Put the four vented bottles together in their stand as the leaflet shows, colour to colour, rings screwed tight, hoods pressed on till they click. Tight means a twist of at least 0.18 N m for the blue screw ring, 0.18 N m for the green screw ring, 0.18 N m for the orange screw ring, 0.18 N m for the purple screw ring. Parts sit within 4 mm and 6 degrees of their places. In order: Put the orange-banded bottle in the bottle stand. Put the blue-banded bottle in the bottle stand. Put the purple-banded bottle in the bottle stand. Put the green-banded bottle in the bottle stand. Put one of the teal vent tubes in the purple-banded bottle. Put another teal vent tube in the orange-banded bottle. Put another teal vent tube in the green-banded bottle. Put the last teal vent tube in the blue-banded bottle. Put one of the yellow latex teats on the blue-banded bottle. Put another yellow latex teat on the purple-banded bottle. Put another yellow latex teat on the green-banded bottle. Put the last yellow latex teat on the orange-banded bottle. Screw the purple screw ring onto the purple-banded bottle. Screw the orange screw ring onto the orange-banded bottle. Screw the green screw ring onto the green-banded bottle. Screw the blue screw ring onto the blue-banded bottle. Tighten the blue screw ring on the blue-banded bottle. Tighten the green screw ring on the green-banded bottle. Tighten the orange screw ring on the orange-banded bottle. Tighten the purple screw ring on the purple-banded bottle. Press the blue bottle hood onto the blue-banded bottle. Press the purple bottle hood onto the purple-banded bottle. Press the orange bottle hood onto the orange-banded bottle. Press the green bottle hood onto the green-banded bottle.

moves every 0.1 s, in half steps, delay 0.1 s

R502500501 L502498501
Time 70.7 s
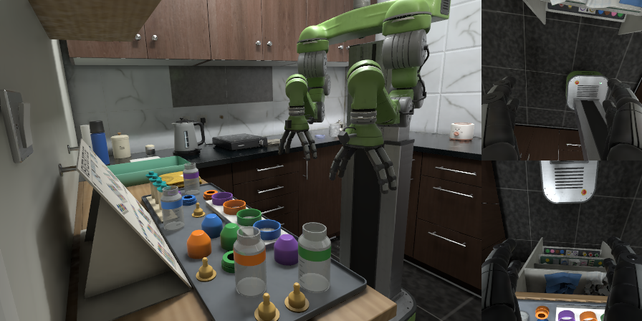C513 R551557521500600500556500417126t518426647i518574647m482574647r482426647e583522585 L575558428500600500444500583126t518574647i518426647m482426647r482574647e623519483

R502494501 L502494501
R502482501e500482500 L502480501e500482500
R500464503e500466500 L500464503e500468500
R500450503e500454500 L500452503e500454500
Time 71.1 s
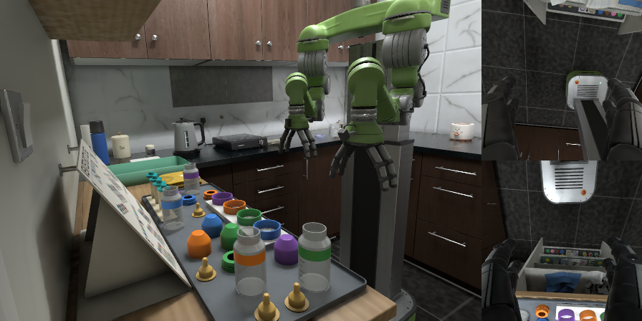C513 R551554520500600500556500417126t518426647i518574647m482574647r482426647e583519585 L575554428500600500444500583126t518574647i518426647m482426647r482574647e623515483

R503446502e500448500 L503446502e500450500
R502450501e500450500 L503450502e500450500
R502454501e500454500 L502452501e500454500
R502456501e500458500 L502456501e500456500
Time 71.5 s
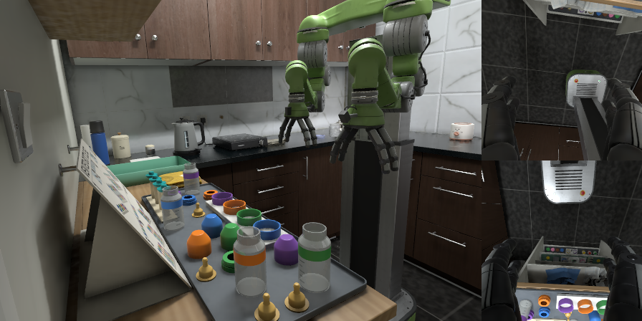C513 R551543520500600500556500417126t518426647i518574647m482574647r482426647e583508585 L575543428500600500444500583126t518574647i518426647m482426647r482574647e623505483

R502458501e500458500 L502456501e500458500
R500464503e502464501 L500464503e500464500
R500478503e500476503 L500478503e500474503
Re502492501 Le502490501
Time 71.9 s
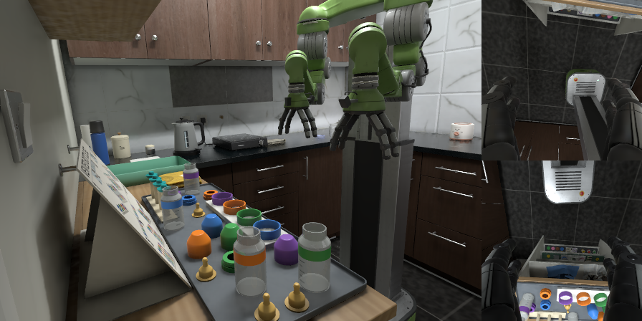C513 R551536521500600500556500417126t518426647i518574647m482574647r482426647e583501585 L575536428500600500444500583126t518574647i518426647m482426647r482574647e623497483

L502498501
hold
hold
R500500503 L502498501500502500500t500499500i500501500m500501500r500499500
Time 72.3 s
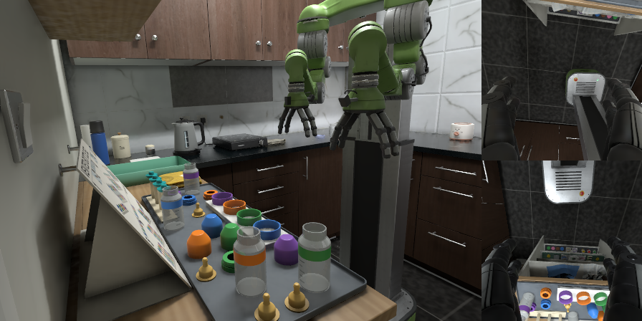C513 R551536520500600500556500417126t518426647i518574647m482574647r482426647e583501585 L575536428500600500444500583126t518574647i518426647m482426647r482574647e623497483

R488500506t500506500i500494500m500494500r500506500 L501498506500512500500t500494500i500506500m500506500r500494500
R470500509t500512500i500489500m500489500r500511500 L498498509500528500500t500488500i500512500m500512500r500488500
R441500514t500511500i500489500m500489500r500511500 L495498516500552500500t500489500i500512500m500512500r500488500
R413502521499498502500t500509499i500489499m500489499r500510499 L491500521500576500500t500491500i500511500m500511500r500489500
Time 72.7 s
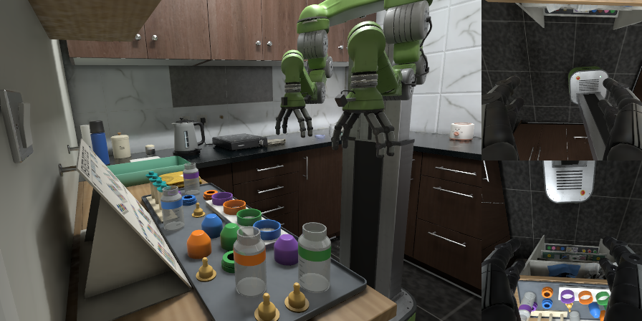C513 R545536522500600500556500417110t518437647i518563647m482563647r482437647e583501583 L575536429500600500462500593109t518563647i518437647m482437647r482563647e623498483

R392504525t500506500i500489500m500489500r500511500 L488502526500592500500t500494500i500511500m500511500r500489500
R383504526499498502500t500505500i500489500m500489500r500511500 L486502527500600500500t500495500i500511500m500511500r500489500
R386502525t500505500i500488500m500488500r500512500 L488502529500604500500t500495500i500511500m500511500r500489500
R398502524500498503500t500507500i500489500m500489500r500511500 L488500529500606500500t500493500i500511500m500511500r500489500
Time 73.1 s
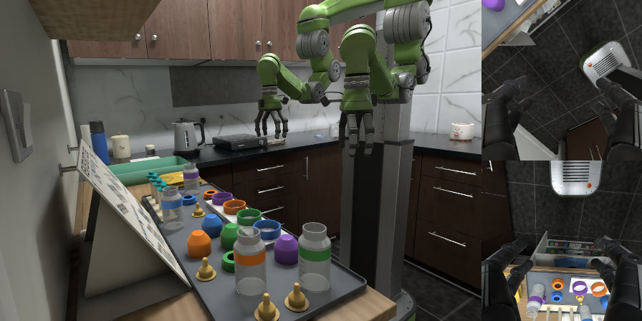C513 R521537527501600499557499418090t518444647i518550647m482550647r482449647e575500575 L572537434500600499532501595089t518556647i518450647m482450647r482550647e623501485

R424500519t500508500i500489500m500489500r500511500 L488500529501606498500t500492500i500511500m500511500r500489500
R453500512500498503500t500508500i500495500m500495500r500505500 L488500529501604498500t500491500i500505500m500505500r500495500
R479498507t500509500i500495500m500495500r500505500 L489500527502604501500t500491500i500505500m500505500r500495500
Rt500509500i500496500m500496500r500504500 L489500527502604501500t500491500
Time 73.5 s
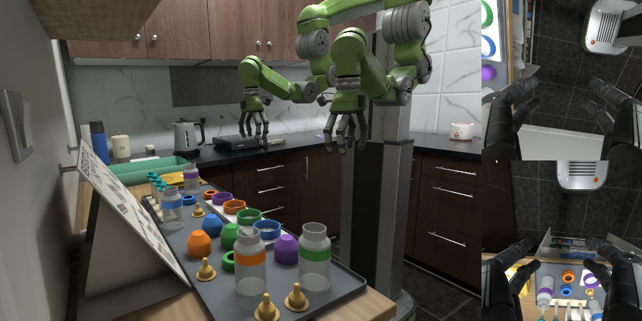C513 R509538529501600500558499419071t518454647i518541647m482541647r482459647e569499572 L568537440500600500589500546070t518545647i518459647m482459647r482541647e623502487

Rt500498500i500497500m500497500r500503500 L489500527500606500500t500502500i500503500m500503500r500497500
Rt500503500i500490499m500490499r500510499 L486500527500606500500t500497500i500511499m500511499r500489499
Rt500504500i500499500m500499500r500501500 L486502527500604500500t500496500i500501500m500501500r500499500
Ri500495499m500495499r500505499 L486502527500604500500t500494499i500505499m500505499r500495499
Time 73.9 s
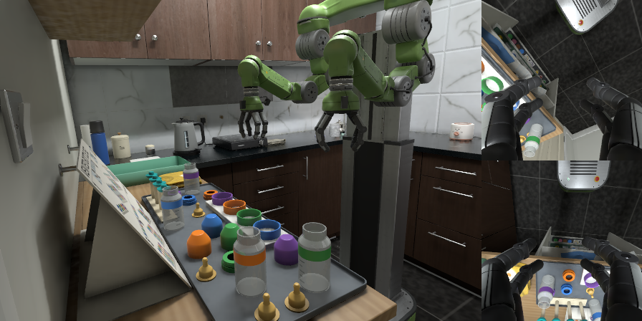C513 R510538529500600500558500419059t518459647i518534646m482534646r482466646e569499572 L565537445500600500596500472058t518541647i518466646m482466646r482534646e623503488

Ri500504500m500504500r500496500 L488500526500598500500i500496500m500496500r500504500
Rr500497500 L490500523501588498500
L494500518500566500500
L499500512500542500500
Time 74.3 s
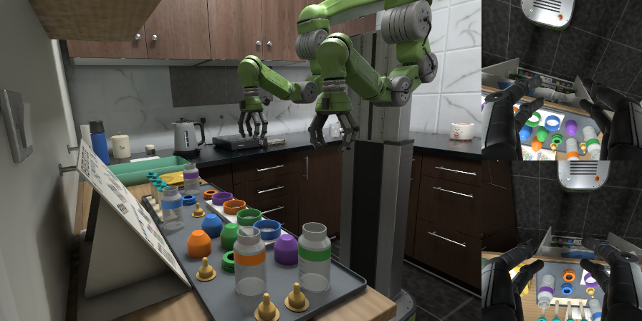C513 R509538529500600500558500419060t518462647i518537646m482537646r482462646e569499572 L563538450500600500559500419058t518537646i518463646m482463646r482537646e623503490

L501500506500520500500
hold
hold
R502500501
L502498501
